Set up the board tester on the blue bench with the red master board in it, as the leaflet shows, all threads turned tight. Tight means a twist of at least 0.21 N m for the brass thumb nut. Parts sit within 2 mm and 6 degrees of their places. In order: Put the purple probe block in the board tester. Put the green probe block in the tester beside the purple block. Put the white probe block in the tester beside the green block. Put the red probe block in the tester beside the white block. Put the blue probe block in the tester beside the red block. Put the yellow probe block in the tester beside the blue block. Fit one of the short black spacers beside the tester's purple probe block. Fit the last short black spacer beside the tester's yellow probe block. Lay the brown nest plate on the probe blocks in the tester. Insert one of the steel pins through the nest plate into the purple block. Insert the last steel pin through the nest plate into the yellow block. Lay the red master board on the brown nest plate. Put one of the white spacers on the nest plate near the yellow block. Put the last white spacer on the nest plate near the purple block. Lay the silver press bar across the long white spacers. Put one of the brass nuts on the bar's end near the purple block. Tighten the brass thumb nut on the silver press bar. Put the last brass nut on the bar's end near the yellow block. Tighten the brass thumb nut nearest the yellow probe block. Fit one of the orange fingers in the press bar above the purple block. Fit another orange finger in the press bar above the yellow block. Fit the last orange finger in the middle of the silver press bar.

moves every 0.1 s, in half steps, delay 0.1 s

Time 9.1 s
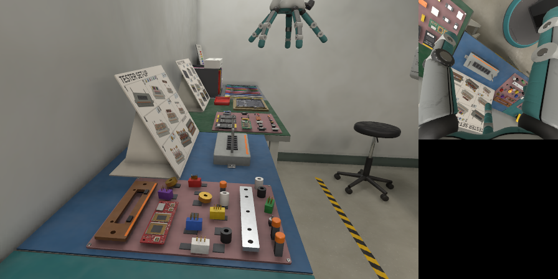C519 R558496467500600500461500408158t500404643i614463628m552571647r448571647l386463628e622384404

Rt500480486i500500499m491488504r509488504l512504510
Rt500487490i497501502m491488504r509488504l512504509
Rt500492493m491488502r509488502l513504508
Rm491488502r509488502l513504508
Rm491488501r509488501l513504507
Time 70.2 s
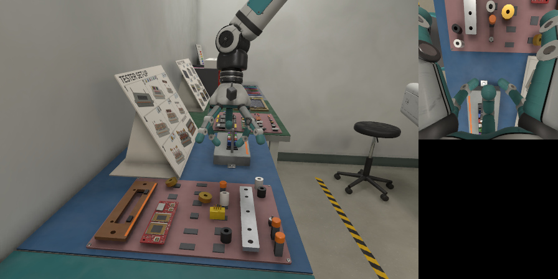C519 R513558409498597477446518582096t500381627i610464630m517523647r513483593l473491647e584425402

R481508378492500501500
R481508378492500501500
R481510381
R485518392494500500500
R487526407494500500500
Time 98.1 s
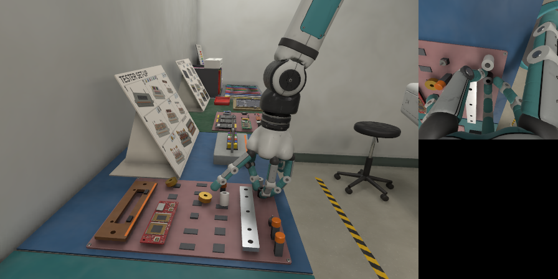C519 R533576384491600501560506420018t500484647i610464632m510514648r489514647l388463629e585423385

Rt500506498m497495498r503498500
Rt500506496m496493496r504497499
Rt500505496r505495497
Rt500503496
hold
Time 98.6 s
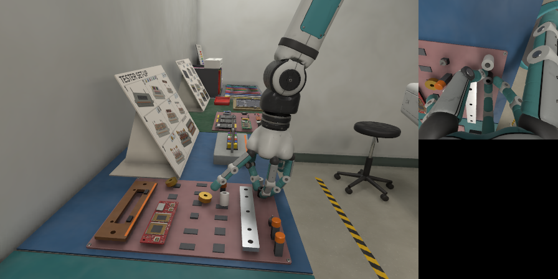C519 R533576384491600501560506420016t500485647i610464631m510513648r491513648l388463629e585423385

hold
R502478501
R500456503
R499434510
R496424523
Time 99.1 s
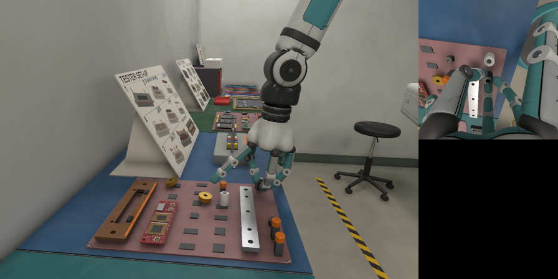C519 R532570384491600501560506420015t500484646i611464631m510512648r491512648l388463629e588420385

R487428552500496497500
R478440581500490494500
R472452600501488493500
R467458609501488493500
R467462612501488493500
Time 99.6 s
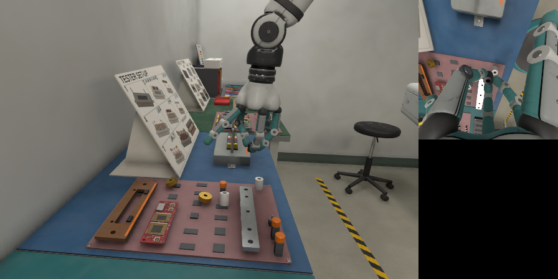C519 R526552406495600500566503425015t500484646i611464631m510512648r491512648l388463629e597415394

R469462610501488493500
R472468603502488494500
R476476590501490496500
R484490565
R490502539
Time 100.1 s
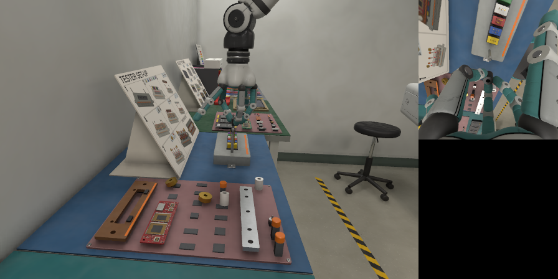C519 R519546430500600499573499432015t500484646i611464631m510512648r491512648l388463629e594418402

R497504519
hold
hold
hold
hold
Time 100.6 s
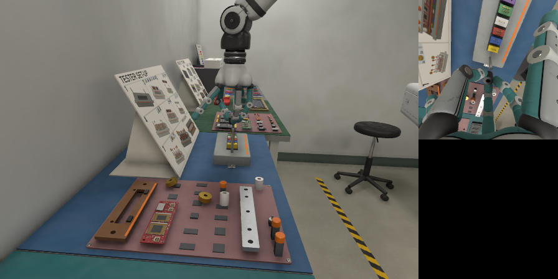C519 R518546434500600500573500431015t500484646i611464631m510512648r491512648l388463629e592420405

hold
R508506507493500505500
R512512513486500507500
R511512512
R505508504496500502500
R503506500
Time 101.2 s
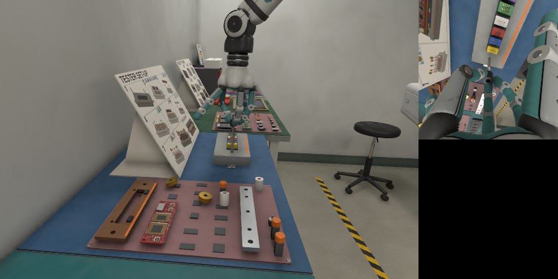C519 R519549435497600494573498432015t500484646i611464631m510512648r491512648l388463629e592421407

R502504501
R502502501
R502500501
R504500501
R503502500
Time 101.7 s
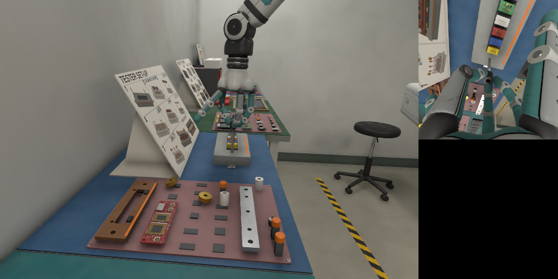C519 R519550435497600493573498432015t500484646i611464631m510512648r491512648l388463629e591421408

R502504501
R502506501
R502508501
R503514500
R503524500
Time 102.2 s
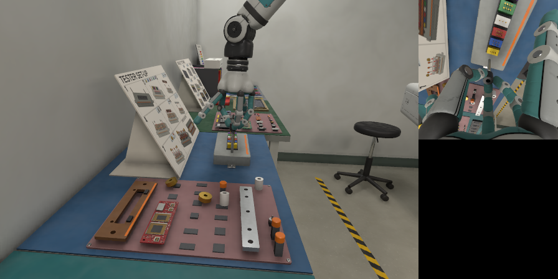C519 R519552435497600493573498432015t500484646i611464631m510512648r491512648l388463629e591422408

R503534500
R502542501
R502546501
R503542500
R504536501
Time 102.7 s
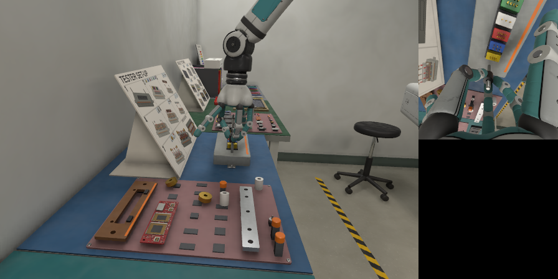C519 R519562435497600493573497432015t500484646i611464631m510512648r491512648l388463629e586426410

R504528501
R502518501
R503510500
R503506500
hold
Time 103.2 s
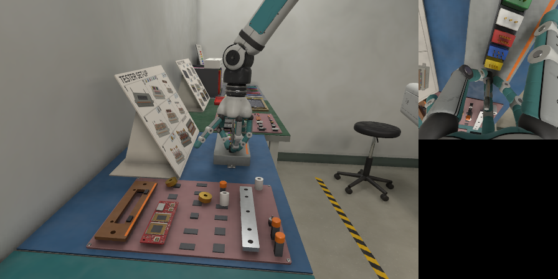C519 R519569435497600493573498432015t500484646i611464631m510512648r491512648l388463629e582430412

hold
hold
Rt500495499i501500499m502503500r498503500
hold
Rt500495499
Rt500497501i502499498m502503500r498503500
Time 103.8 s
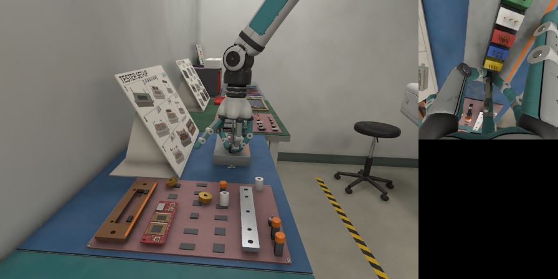C519 R519570435497600493573498432021t500480645i610465632m512514647r490514647l388463629e582430412

Rm501503500r498503500
Rr498503500
Rt500500501
Rm500501499r499501499
hold
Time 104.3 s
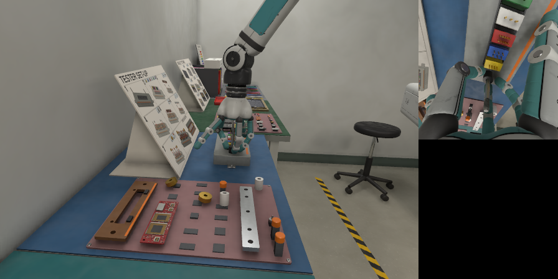C519 R519570435497600493573498432028t500478647i611464631m513517647r487518646l388463629e582430412

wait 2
R502478501t500499500i502499498m501502500r499502500
R502456501t500495500m503504500r497504500
R503434500t500492500m505507500r495507500
R500420497t500490500m506509500r494509500
R489414485500506500500t500489500m507509500r493509500
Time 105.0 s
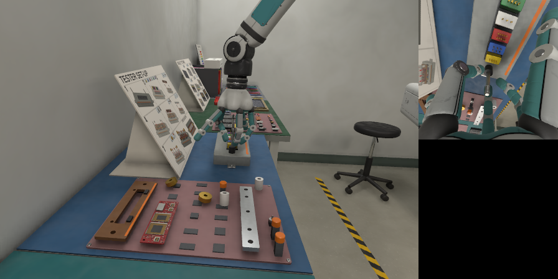C519 R519559435497600494573498432040t500472647i613463629m516522646r484522646l388463629e588424409

R475418471498516499500t500489500m507510500r493510500
R458442451500542497500t500491499m506508500r494508500
R445468435500568494500t500494500
R439486427500580494500
R438494428500582497500t500499500
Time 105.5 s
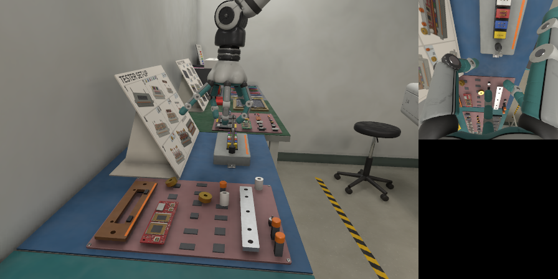C519 R510544425497600494549497413067t500458646i613463629m524534646r476534646l388463629e590421403

R439500429500582497500
R441500428498584499500
R439500427498584499500
R438500425498584499500
R438500425498584499500
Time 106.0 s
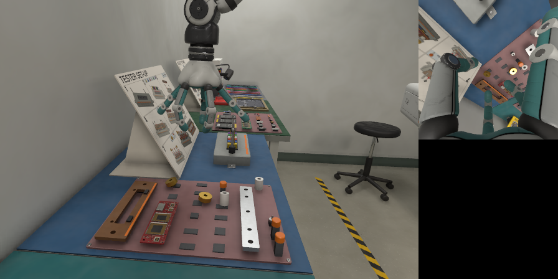C519 R493544405497600497474496404070t500457646i613463629m525534646r475535646l388463629e581427394

R439500427498584499500
R436500427498584499500
R438500425499586502500
R436502424499588502500
R438510425499584502500
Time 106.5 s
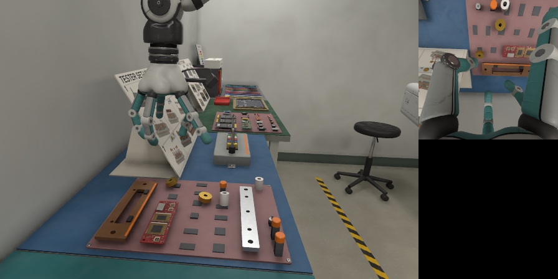C519 R475545384497600499413497451070t500457646i613463629m525534646r475535646l388463629e570438385

R442530432499574502500
R455548445499558502500
R472564465499532502500
R487570484
R497570495
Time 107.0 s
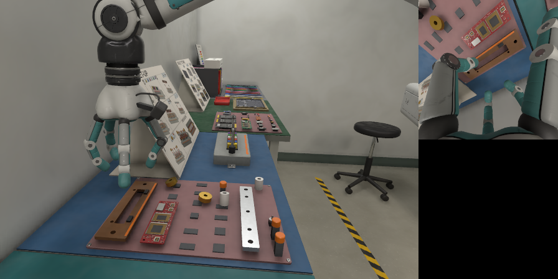C519 R461555368497600501400497508070t500457646i613463629m525534646r475535646l388463629e559457378

R503564500
R504552501
R503534503
R502516501
hold
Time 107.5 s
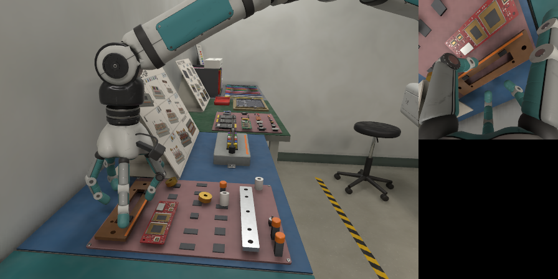C519 R461571367497600500400497508070t500457646i613463629m525534646r475535646l388463629e556466377

hold
R504508501500500503500
R506518502
R506522502500500503500
R503518503
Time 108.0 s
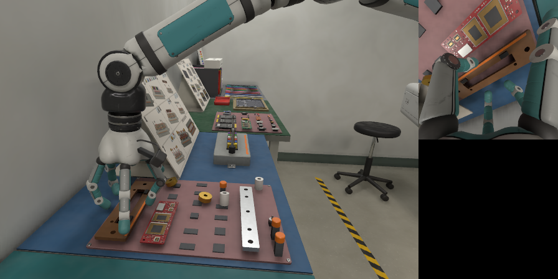C519 R461574367495600500400495508070t500457646i613463629m525534646r475535646l388463629e556467377

hold
R503500500
hold
hold
Rt500508500m496494501r504494501
hold
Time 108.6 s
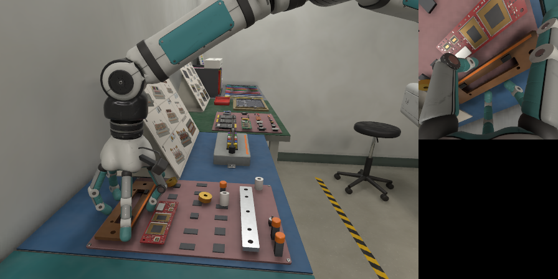C519 R461576367495600500400495508069t500457646i613463629m525534646r475534646l388463629e555468377

Rm495494500r504494500
Rt500506500m495493499r505493499
Rt500509499m494492499r505492499
Rt500512498m495492499r505492499
Rt500514496m494490497r506491498
Rt500516495m493488496r507489497
Rt500518493m494487496r507488496
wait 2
R502488501
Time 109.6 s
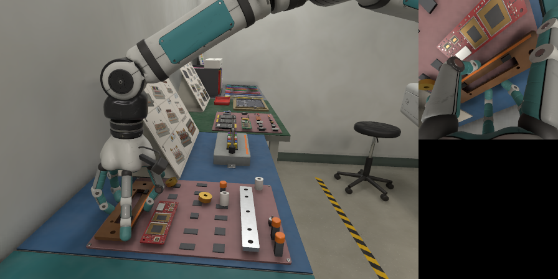C519 R461576367495600500400495508057t500464648i613463629m521530649r479530649l388463629e555468377

R502476501
R502470501
R504472501
R504482501
hold
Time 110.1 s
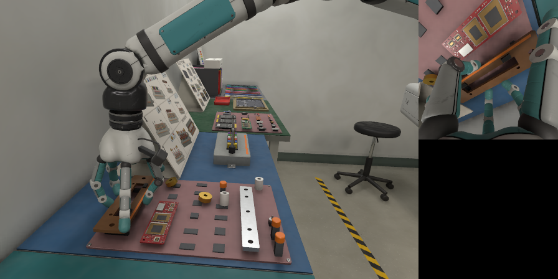C519 R461572367495600500400495508057t500464648i613463629m521530649r479530649l388463629e556465377

hold
hold
R502476501
R502454501
R503432500
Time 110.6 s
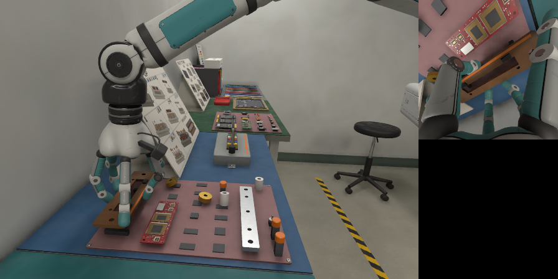C519 R461568367495600500400494508057t500464648i613463629m521530649r479530649l388463629e557464377

R504418501
R503410500
R505410504
R517416517
R534426534
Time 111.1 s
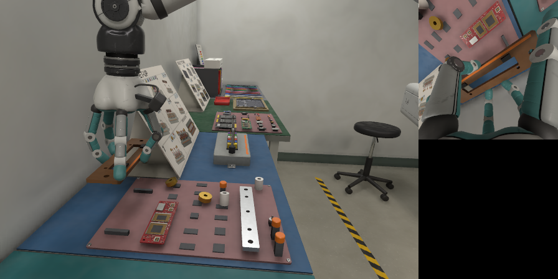C519 R461546368494600500401494508057t500464648i613463629m521530649r479530649l388463629e561453377

R558456558
R577486579
R586500590
R589502590
R587504588
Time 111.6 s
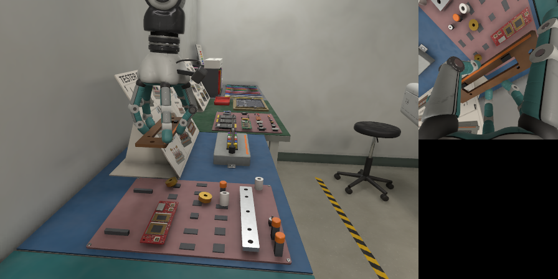C519 R481540389494600500401494508057t500464648i613463629m521530649r480530649l388463629e576431387

R585504592
R579502595
R575502599
R570504603
R565504606
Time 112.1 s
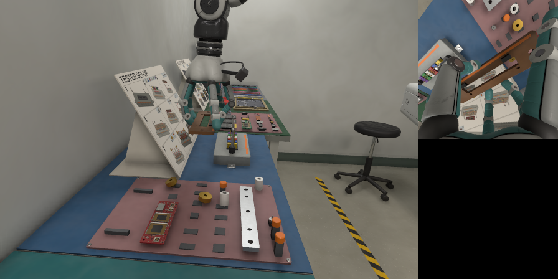C519 R500541412494600500401494508057t500464648i613463629m521530649r480530649l388463629e586422395

R558504608
R552504611
R550506614
R545506613500502500500
R539512602
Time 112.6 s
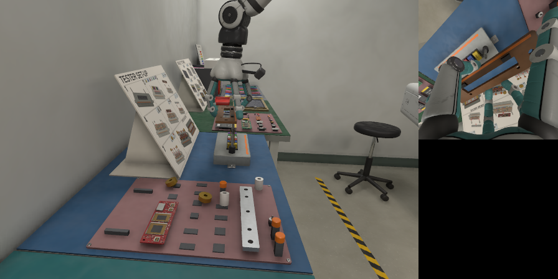C519 R515543445494600500401494509057t500464648i613463629m521530649r480530649l388463629e593420409

R533522584
R522528551
R512530523
R503518505
hold
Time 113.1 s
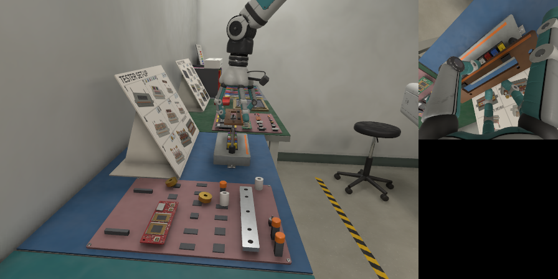C519 R520550458494600500401494509057t500464648i613463629m521530649r480530649l388463629e592424416

hold
hold
R502502501
R502506501
R503506500
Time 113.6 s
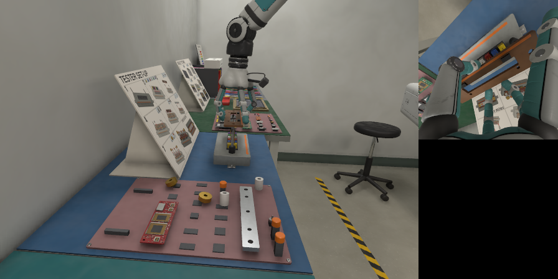C519 R520551458494600500401494509057t500464648i613463629m521530649r480530649l388463629e591424416

R503504500
R503504500
hold
R502502501
R502506501
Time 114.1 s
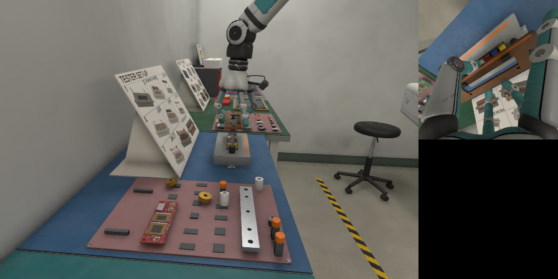C519 R520552457494600500401494509057t500464648i613463629m521530649r480530649l388463629e591425416

R503510500
R501514498
R501514498
R503514500
R503510500
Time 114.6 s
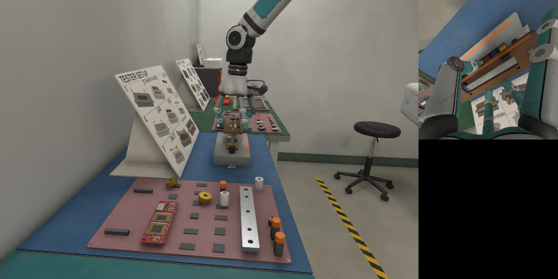C519 R520556457494600500401494509057t500464648i613463629m521530649r480530649l388463629e589426417

R502506501
R502502501
hold
hold
hold
R503506500
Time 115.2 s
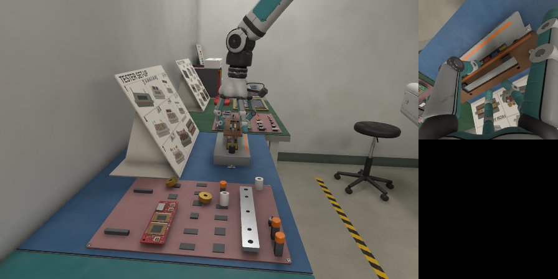C519 R520558458494600500401494509057t500464648i613463629m521530649r480530649l388463629e589427418

R503514500
R503524500
R500528500
R500526500
R503518500
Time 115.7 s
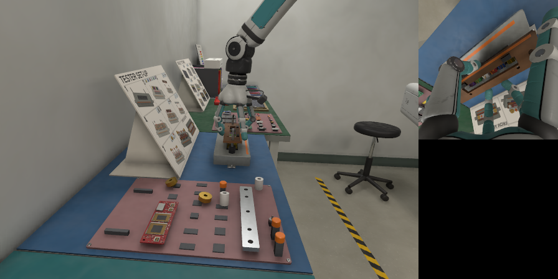C519 R520564457494600500401494509057t500464648i613463629m521530649r480530649l388463629e586430419

R503510500
R503506500
hold
R503500500
hold
